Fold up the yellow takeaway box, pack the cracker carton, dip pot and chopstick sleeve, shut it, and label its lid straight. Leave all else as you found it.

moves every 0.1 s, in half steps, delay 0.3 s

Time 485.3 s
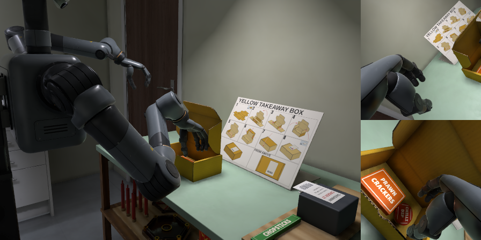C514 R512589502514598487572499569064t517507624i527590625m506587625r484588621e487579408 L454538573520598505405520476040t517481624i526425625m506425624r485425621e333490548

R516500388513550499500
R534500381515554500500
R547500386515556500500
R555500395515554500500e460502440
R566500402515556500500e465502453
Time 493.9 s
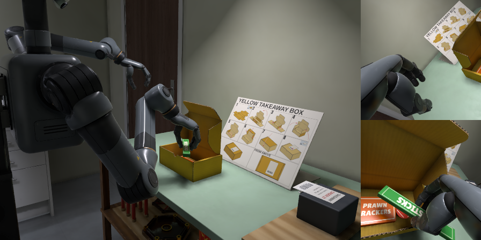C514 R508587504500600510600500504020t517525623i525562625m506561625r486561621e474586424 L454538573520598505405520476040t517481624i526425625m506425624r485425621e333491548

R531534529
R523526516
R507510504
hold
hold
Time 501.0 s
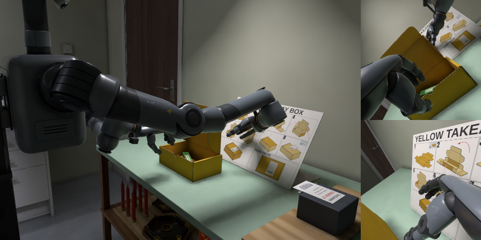C514 R553578526428559536549507587085t517496624i528597625m506598625r483597621e502549439 L487589490543583536434556451040t517481624i526425625m506425624r485425621e407573540

R477498517 L521572516500500500500e490506499
L520566518e492506500
L512538509
hold
hold
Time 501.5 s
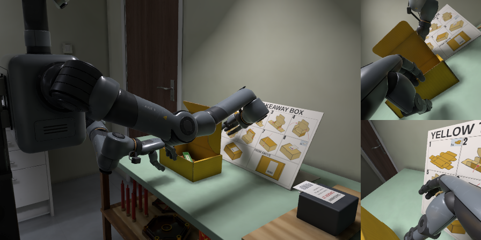C514 R545578533428559536550507587085t517496624i528597625m506598625r483597621e498555440 L491605491545582536436558449040t517481624i526425625m506425624r485425621e406575537

hold
R486496492 L510502511498500499500
R469494483498500506500 L518506519
R463502476489500518500 L512504516
R463514476480500530500 L505500505
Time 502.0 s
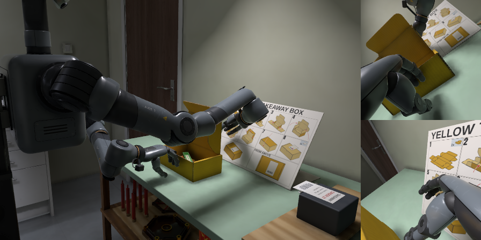C514 R545578533428559536550507587085t517496624i528597625m506598625r483597621e498556438 L492607492545582535436557449040t517481624i526425625m506425624r485425621e405576537

R465526476471500540500
R467534477467500547500
R469536477467500545500
R467538477471500538500t500498500 Lm500497501
R467532477488500515500
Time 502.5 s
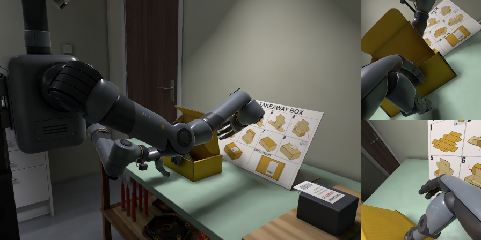C514 R535582526413542526543538582083t517497624i528597625m506598625r483597621e497560436 L494608494545582535436557449039t517481624i526425625m506427624r485425621e405575538

R468524479503500495500t499497500 Lm500496501
R479514486t499497499 Lm500495501
R493504494502500499500t498497499
R509498505492500512500
R516494510484500523500 Lm500496500
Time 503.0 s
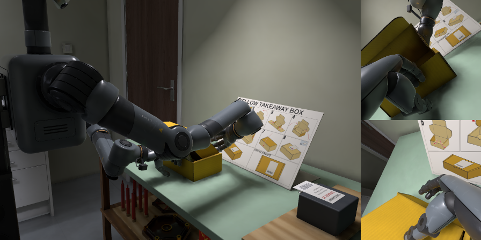C514 R527589520408533522537551577085t518496624i528597625m506598625r483597621e493567432 L494608493545582535436558449039t517481624i526425625m506426625r485425621e405575538

R512496508488500515500t497499499
R505498503t497500499
R500498500500500500500
hold
Rt499500500 Lm500499501
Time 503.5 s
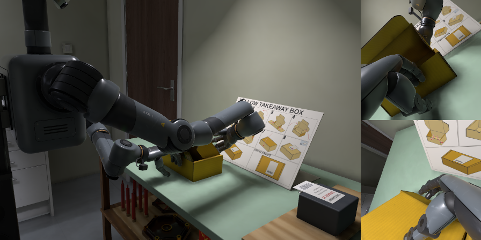C514 R529588522405524519530561573087t517494623i528597625m506598625r483597621e497559438 L494608494545582535436557449040t517481624i526425625m506424625r485425621e405575538

hold
Rt499501501 Lm500500501
L488492492497502503500m500501500
L466476479493502511500
L458458472490504516500m500502499e495500503
L469442477487504519500e503494505
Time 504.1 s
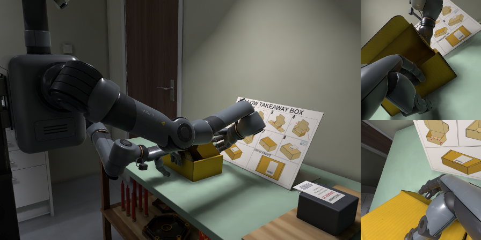C514 R529587522405524519530561573086t516495623i528597625m506598625r483597621e497559438 L494607493545582535436557449041t517481624i526425625m506423626r485425621e405575538

Rt500501500 L483426487484502521500e510492501
L491408494483500524500e521492491
R500502500 L497398497486500523500e533492486
Rt499502500 L499396498487500517500e537500471
L508392500491500512500e515552398
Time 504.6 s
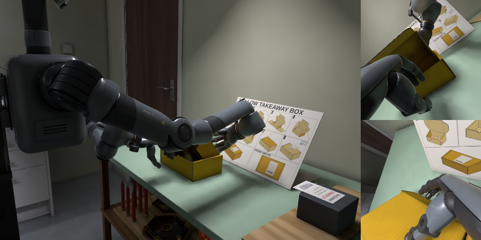C514 R529587522405524519530561573086t517495624i528597625m506598625r483597621e497558438 L486590488529593522426537444040t517481624i526425625m506425625r485425621e406574538

L520390512494500509500e505578329
L526414526e511546350
L530454533e519504445
L534486542e514488516
L535504555505498495500e498492539
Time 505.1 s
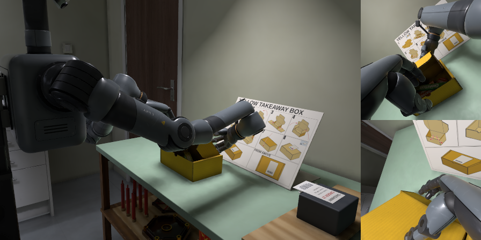C514 R529588522405524519530561573084t517497624i528597625m506598625r483597621e497558438 L488565489518598512422522441040t517481624i526425625m506425625r485425621e411584511

Rt499500500 L526508548
L512504524503500497500
Rt500499500
hold
hold
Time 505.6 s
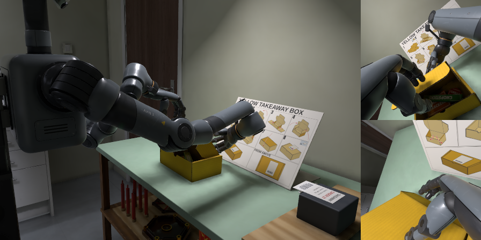C514 R529588522405524519530561573084t516497624i528597625m506598625r483597621e497558438 L496562500519597515423524441040t517481624i526425625m506425625r485425621e412582516

hold
hold
L500502500
hold
hold
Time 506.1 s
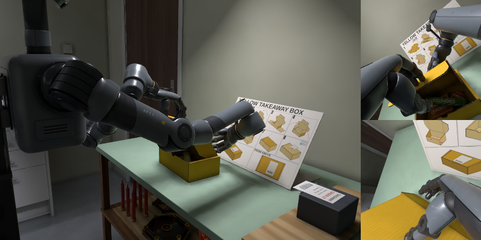C514 R529588522405524519530561573085t517495624i528597625m506598625r483597621e497559438 L496562500520597515423525442040t517481624i526425625m506425625r485425621e412582516

L500500500
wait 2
R500498494501508498500 L494506500501506498500
R502496486501514498500 L486516498501510498500
R500498485500512500500 L481530495503508495500
R498500493499506504500 L483538493506504491500
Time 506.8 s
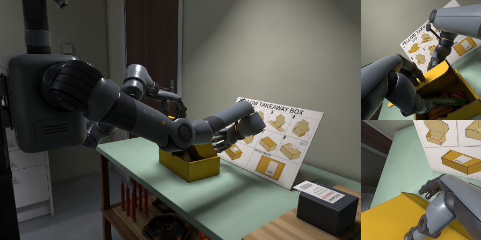C514 R529588522405524522532561572085t517496624i528597625m506598625r483597621e496560437 L496563500521597515422526443040t517481624i526425625m506425625r485425621e411583517

R496502499 L491548495510500484500
R498502501500500500500 L498554499515498475500
R498502499501498496500 L505554503518500472500
L512548508518500472500e452500539
R498500499503500497500 L518544511518500472500
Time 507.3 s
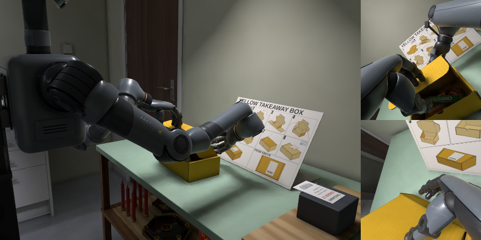C514 R529588520407524527536562570085t517496624i528597625m506598625r483597621e494565433 L493575499536590524425543449039t517481624i526426625m506425624r485425621e397588522

L521540514518500472500
R498502499501500498500 L519536513516500477500
R499502498501500496500 L517530513513500483500i500497500
R495502497503500495500 L514526510507500489500i500496500
R493504496506500491500 L509524506i500495501
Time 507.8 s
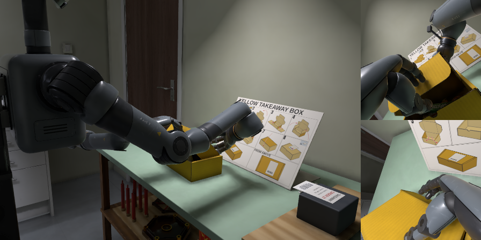C514 R529588519407526527537560571085t518496624i528597625m506598625r483597621e494566432 L497583502555575537437566458038t517481624i526428624m506425624r485425621e388587529

R491504495509500488500 L501524502
R489506495510500486500 L496524499i501494501
R487508494510500484500 L493524496
R487510494510500484500t498499500 L491522495e496500501
R487510494510498484500t497499499r500499500 L491520495i501494501
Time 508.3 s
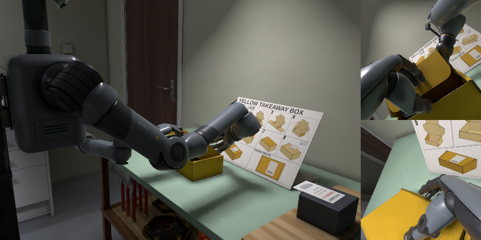C514 R527588518410532529542552574084t518497624i528597625m506598625r483598621e491570428 L498590502558571539440570461039t517481624i526427625m506425624r485425621e386587530

R487510494510498486500 L492518498
R490510497507500489500t498501500 L496512499
Rt498505501i500498500m500498500
Rt499503501m500498500
R496504499i500499500
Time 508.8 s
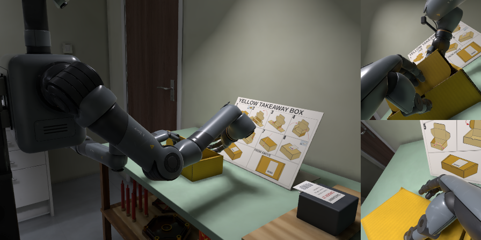C514 R526590517415541531548540578085t518497624i528597625m506598625r483598621e488575424 L495595501558572539440570461039t517481624i526425625m506425624r485425621e383588530

Rt499502500i500501500m500499500 L501498502i501494500
R496506501507500489500 L486494496
R497508503515500475500 L470488490
R490508499523500463500 L463482492i500500499
R483506493528500456500t497499500i500501500 L464472503i500504500
R482512491527500462500 L462458525i500504500e472490526
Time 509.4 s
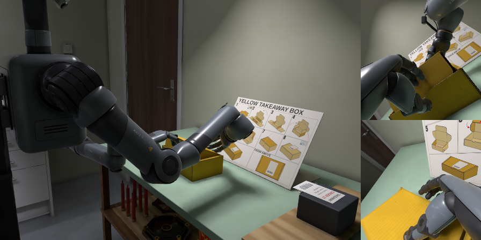C514 R526591518420549535552528580083t519497624i528596625m506597625r483597621e486577422 L491593499558572539440570460042t517481624i527420625m506425624r485425621e381588530

R486518492520500472500m500501500 L461446545i500503500e465480538
R490516497510500484500t497497499 L473460538e474484528
R496508499 L490484516
Rm500499500
hold
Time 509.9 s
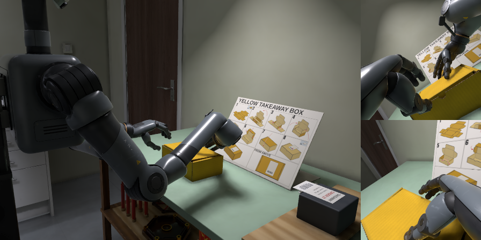C514 R523594516435562544556500583086t517496624i528598625m506599625r483597621e477585415 L482583506558572538440570460040t517481624i526424625m506425624r485425621e373585536

hold
hold
R503476503500498500500t500505500i500496500m500499500r500495500 Lt500495500i500504500m500505500r500505500
R510450503500496500500t500511500i499491500m500500499r501489500 Lt500489500i499510500m500510500r501511500
R530434489t501513500i499490499m500501500r501488500 Lt500488500i499511500m500512500r501512500
